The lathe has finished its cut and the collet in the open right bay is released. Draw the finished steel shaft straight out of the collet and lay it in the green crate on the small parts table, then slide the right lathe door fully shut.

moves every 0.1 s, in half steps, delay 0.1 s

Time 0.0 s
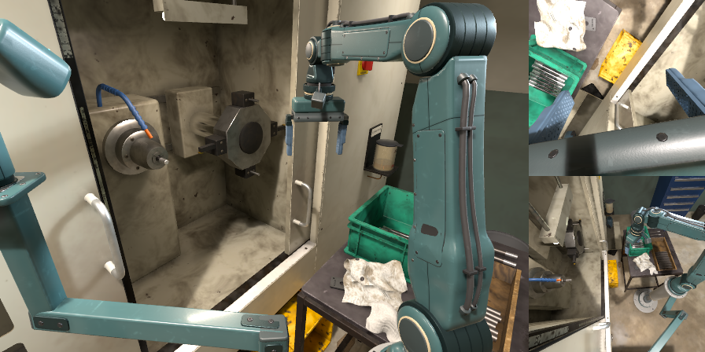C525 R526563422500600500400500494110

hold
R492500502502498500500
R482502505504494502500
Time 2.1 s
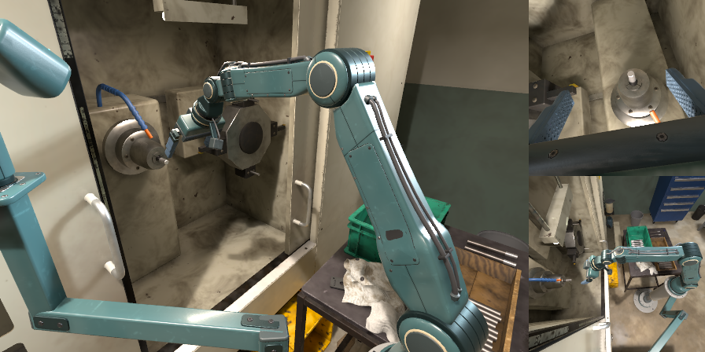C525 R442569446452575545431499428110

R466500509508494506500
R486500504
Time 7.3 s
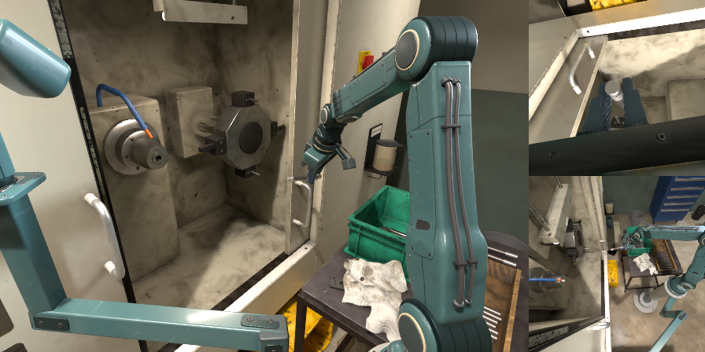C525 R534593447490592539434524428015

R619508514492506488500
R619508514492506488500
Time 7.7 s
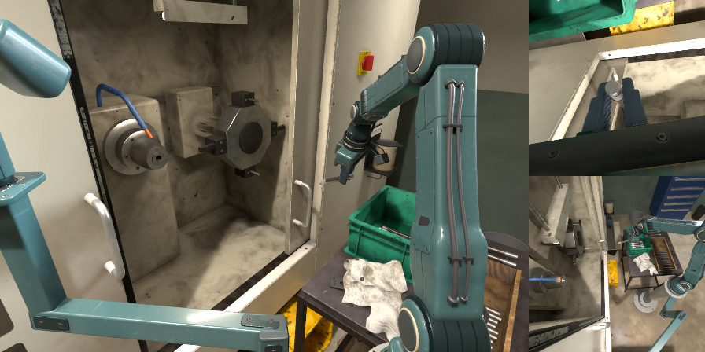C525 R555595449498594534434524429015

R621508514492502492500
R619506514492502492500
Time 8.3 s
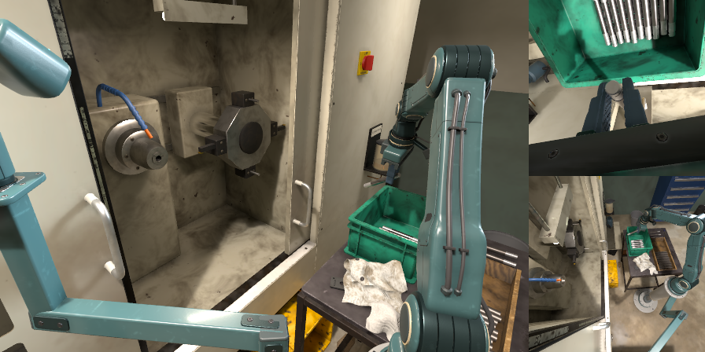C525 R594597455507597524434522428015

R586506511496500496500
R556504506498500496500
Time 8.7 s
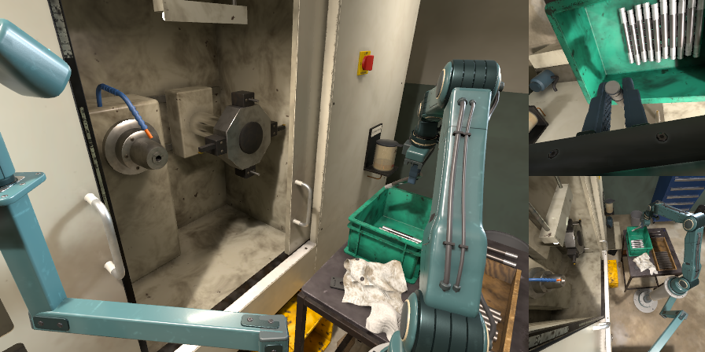C525 R610598457510597521435522427015

hold
hold
hold
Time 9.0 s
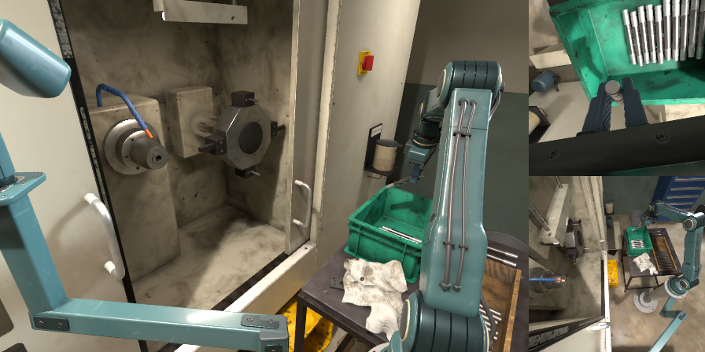C525 R610598457510597521435523427015

hold
R498498502
hold
R498498500
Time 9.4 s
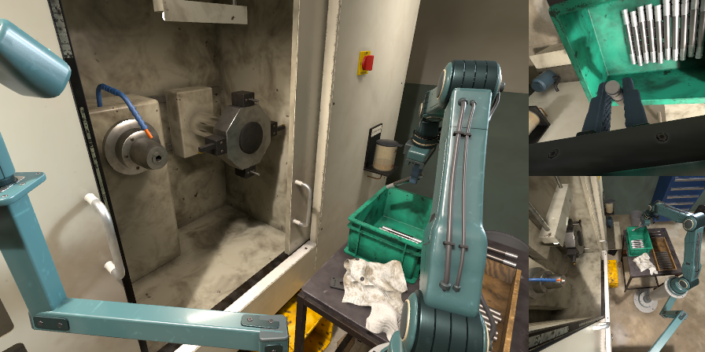C525 R610598457510597521435523427015

hold
hold
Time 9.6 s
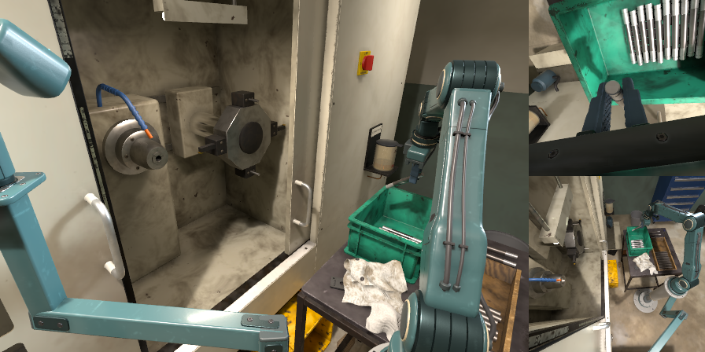C525 R610598457510597521435523427015

hold
R502512502
R506530506
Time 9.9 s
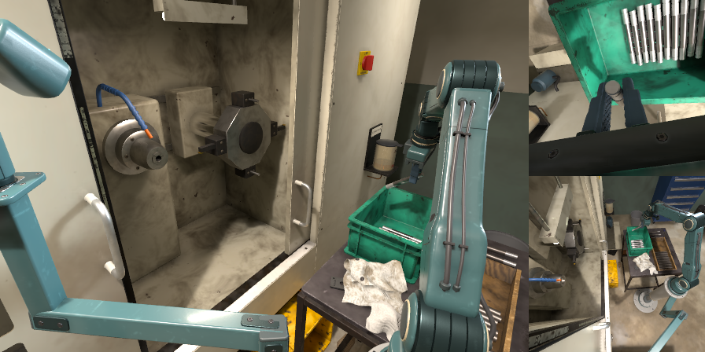C525 R610598457510597522435523427015

R510562512498498502500
R515584516
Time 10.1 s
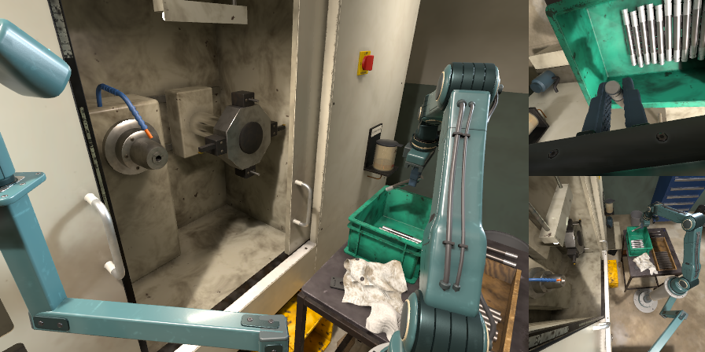C525 R610601457510597521435523427015

R515598518
R515598518
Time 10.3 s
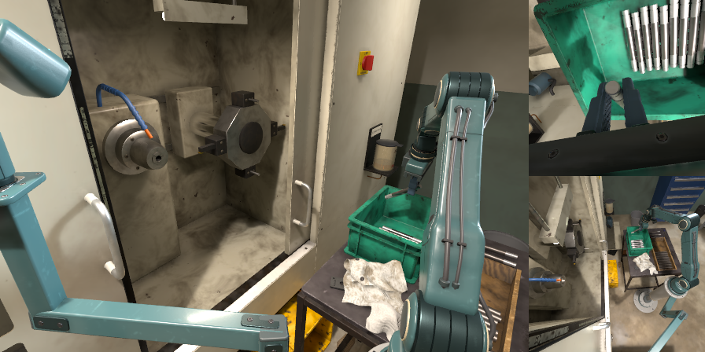C525 R612612459509597521436521426015

R515592516
R514584514500500502500
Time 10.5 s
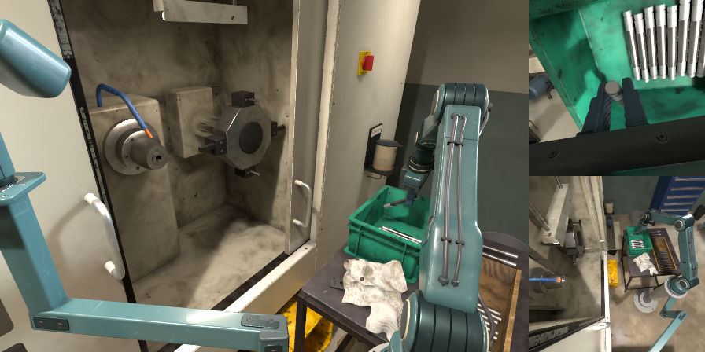C525 R613619461509597521436521426015

R512574510498502500500
R514564506
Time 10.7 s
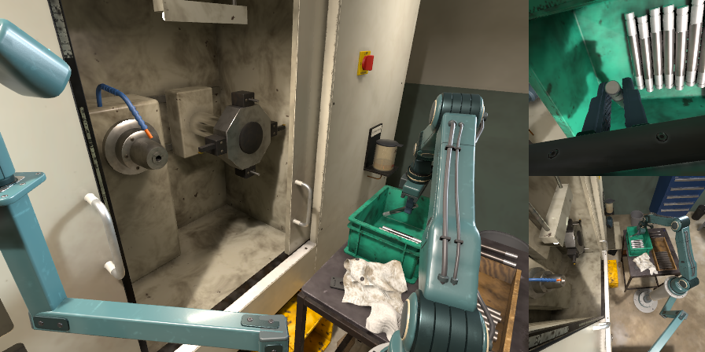C525 R615628462509598520436521426015

R518552501496502494500
R524546493494502492500
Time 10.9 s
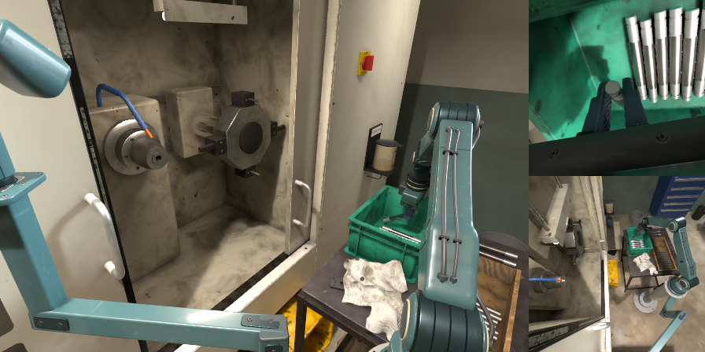C525 R616635463509598519435521427015

R522544493492502490500
R522544493490502488500
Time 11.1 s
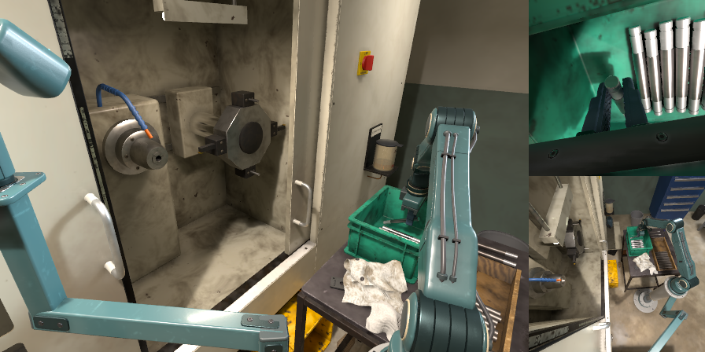C525 R619641462513598517435521427016

R516542495490504488500
R512536498492502490500
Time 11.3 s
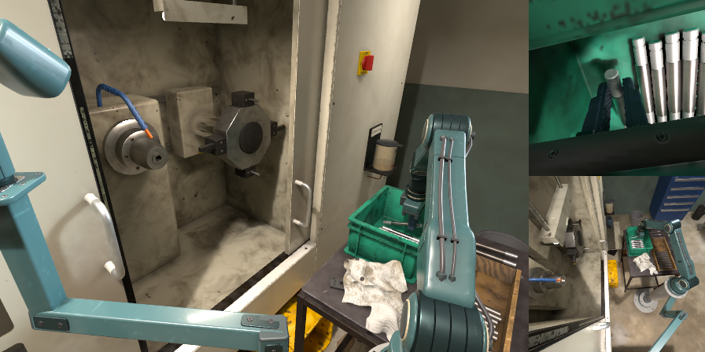C525 R621645461517598513435521427016

R508528500494502492500
R506518500494502494510
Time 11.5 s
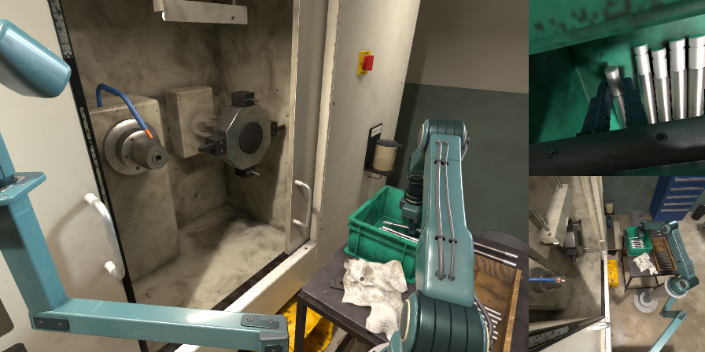C525 R622649461520597511435521427016

R502508500
hold
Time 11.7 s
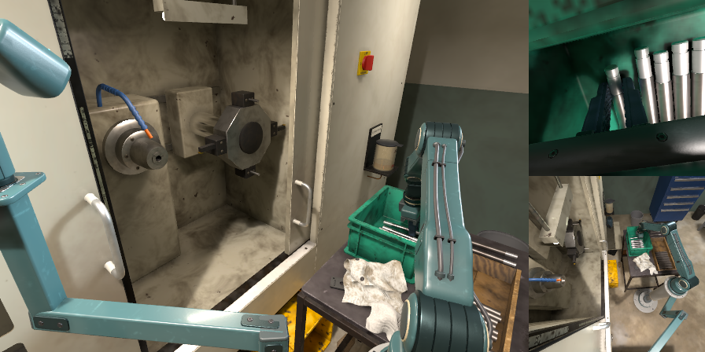C525 R623650461521597509435521427016

R500500500
hold
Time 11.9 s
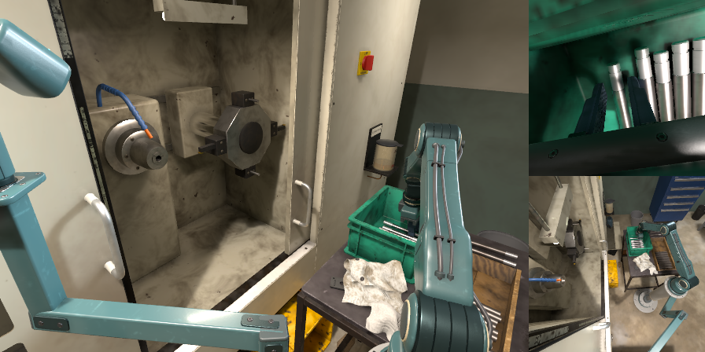C525 R623650461522597508435521427026

hold
hold
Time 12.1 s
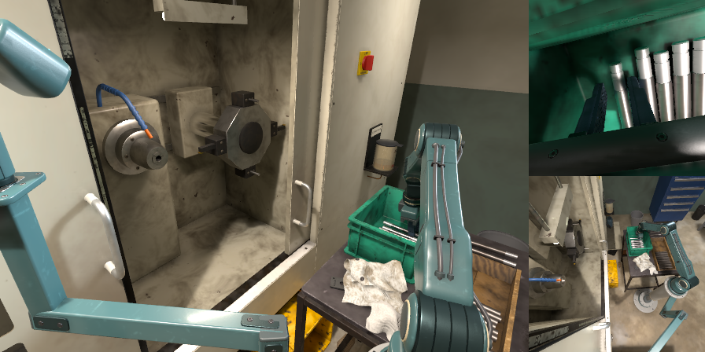C525 R623650461522597508435521427026

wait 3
R502502500
hold
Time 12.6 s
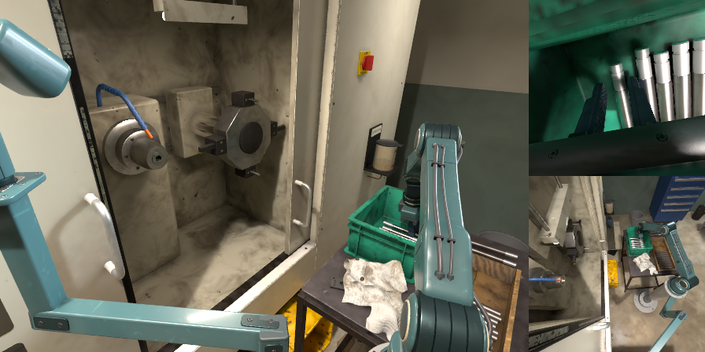C525 R623650461522597508435521427026

hold
hold
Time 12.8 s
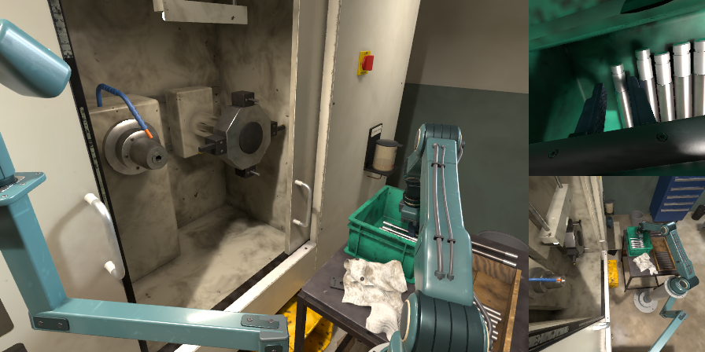C525 R623651461522597508435521427026

hold
R498486498
R496466494
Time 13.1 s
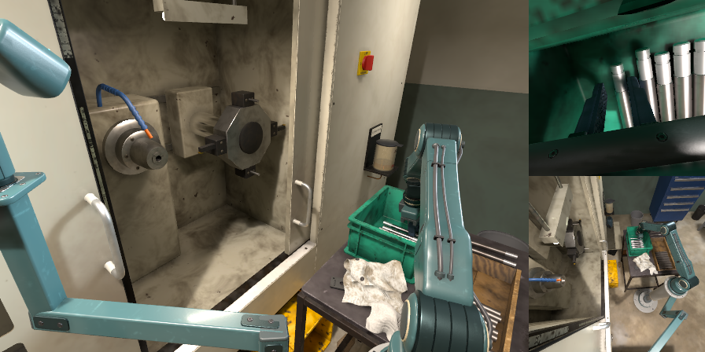C525 R623651461522597508435521427026

R492438490
R488418486
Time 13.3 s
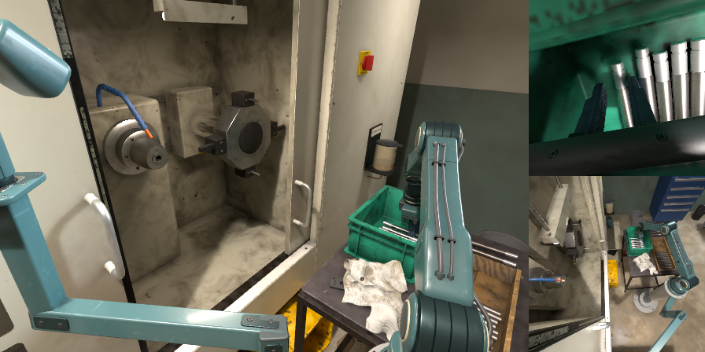C525 R623649461522597508435521427026

R485398484
R483392483
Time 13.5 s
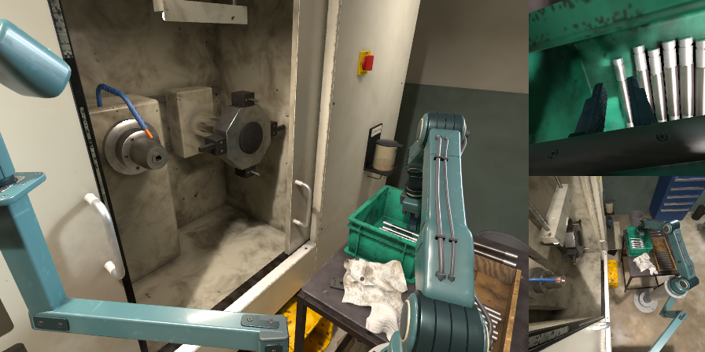C525 R622640460522597509435521427026

R476388487502498502500
R464392495502498504507
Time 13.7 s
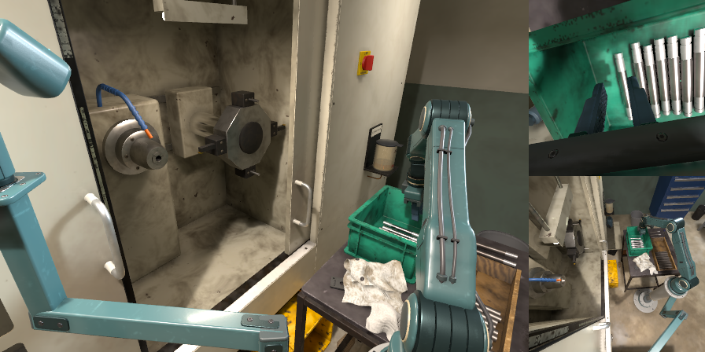C525 R620629458522597509435521427026

R442412512506500510500
R421436531511500516513
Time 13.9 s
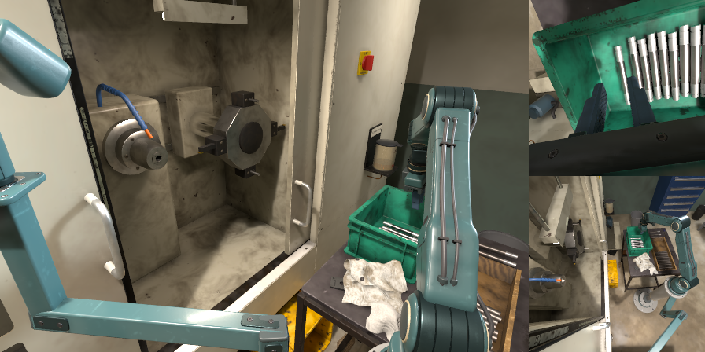C525 R618620457521597510435521427026

R404466549515498522500
R398490560515498524518
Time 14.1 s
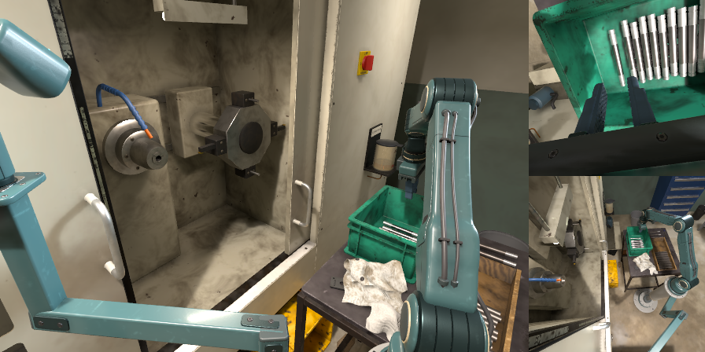C525 R609611460516598513434520427026

R396508562513500528500
R394512564511500528506
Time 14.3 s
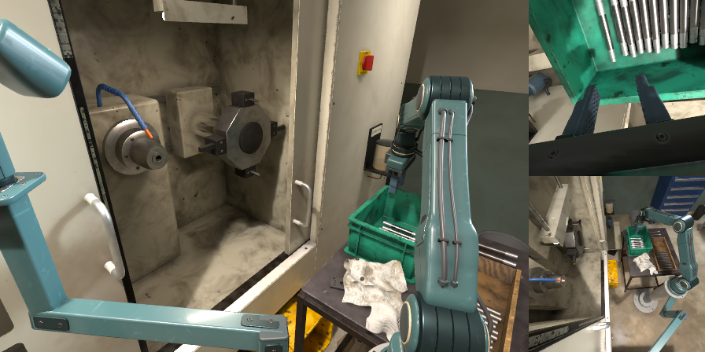C525 R599609466508598518433519428044

R396510564511498530500
R392512564511498530506
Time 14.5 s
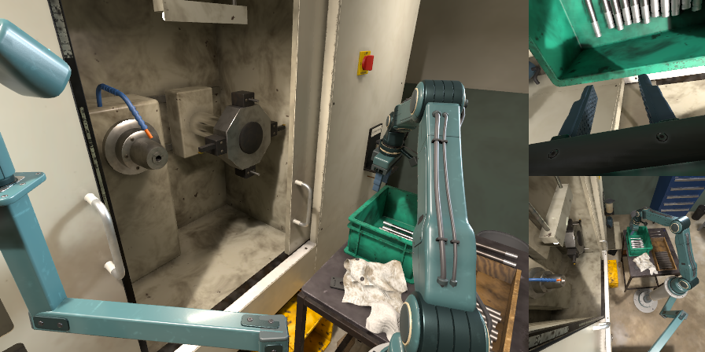C525 R588610472499598522432515429050

R396514562511498530500
R396520564511498530504
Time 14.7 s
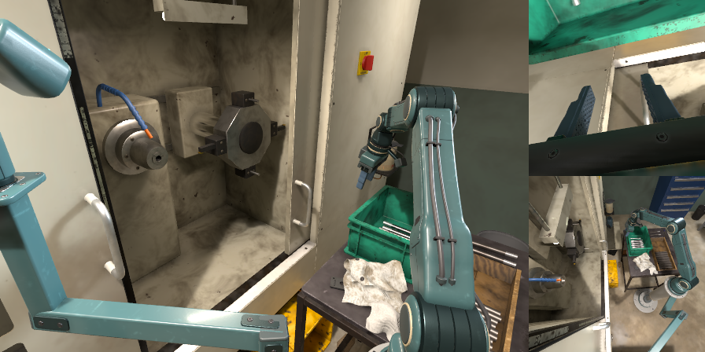C525 R577611478489596525431511429056

R402534563511496530500
R410550561513496528500
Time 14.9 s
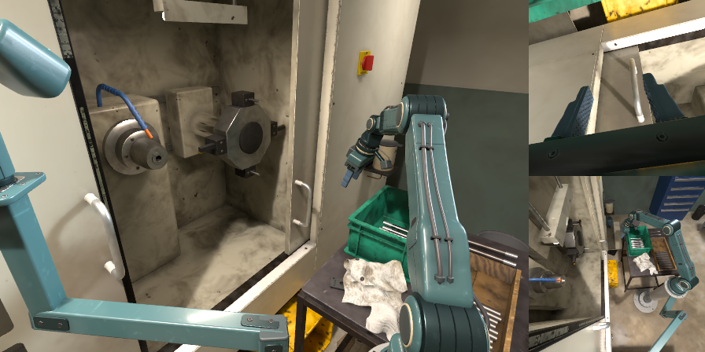C525 R567613484479593529430506428060

R422566557515498526500
R436572550515500524500
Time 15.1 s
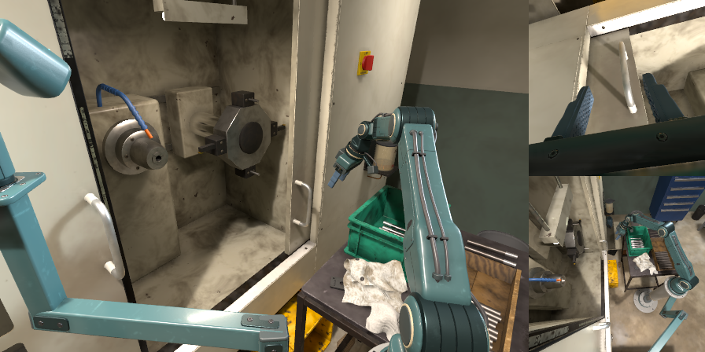C525 R557617490470590532431502428060

R457562537513500518500
R477544525510500510500
